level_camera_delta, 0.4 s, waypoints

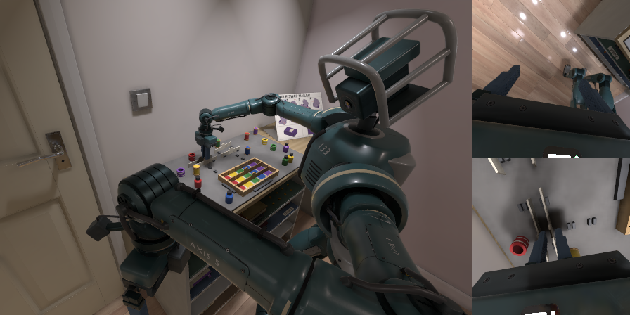R -109 587 985, 0 100 0, 71 0 -70, 17. L -95 404 228, 0 100 0, 28 0 96, 110. Base. Camera 650, 4 51 86, 100 -8 0

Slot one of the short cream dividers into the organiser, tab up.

R500518500500500500500 L500500500 B500500500
